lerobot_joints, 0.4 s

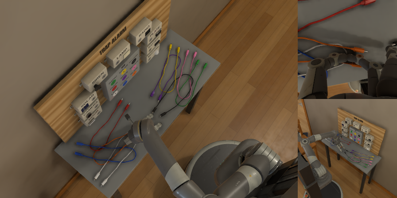R joints -90 67 -90 104 43 83 60, 555 287 5, 24 -7 -97, -12 -99 4, 0, tips 0 -11 158, 30 114 165, 0 7 161, -30 120 161. Torso joints 498. Base. Camera 237 573 1490, 26 -29 -92, -70 -71 3
{"j1.pos": -90.3, "j2.pos": 66.8, "j3.pos": -89.9, "j4.pos": 104.0, "j5.pos": 42.6, "j6.pos": 83.2, "j7.pos": 60.2, "grip.pos": 0, "thumb_x.pos": 0.0, "thumb_y.pos": -11.3, "thumb_z.pos": 158.0, "index_x.pos": 30.3, "index_y.pos": 114.4, "index_z.pos": 164.9, "middle_x.pos": 0.0, "middle_y.pos": 7.3, "middle_z.pos": 160.8, "ring_x.pos": -30.3, "ring_y.pos": 119.9, "ring_z.pos": 160.6, "t1.pos": 497.7, "forward.pos": 0.0, "left.pos": 0.0, "turn_left.pos": 0.0}

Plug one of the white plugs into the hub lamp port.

{"j1.pos": -90.3, "j2.pos": 66.0, "j3.pos": -90.2, "j4.pos": 104.1, "j5.pos": 42.4, "j6.pos": 83.4, "j7.pos": 60.0, "grip.pos": 0, "thumb_x.pos": 0.0, "thumb_y.pos": -2.4, "thumb_z.pos": 152.5, "index_x.pos": 30.3, "index_y.pos": 101.3, "index_z.pos": 173.3, "middle_x.pos": 0.0, "middle_y.pos": -7.5, "middle_z.pos": 151.3, "ring_x.pos": -30.3, "ring_y.pos": 111.7, "ring_z.pos": 166.8, "t1.pos": 497.6, "forward.pos": 0.1, "left.pos": 0.0, "turn_left.pos": 0.0}
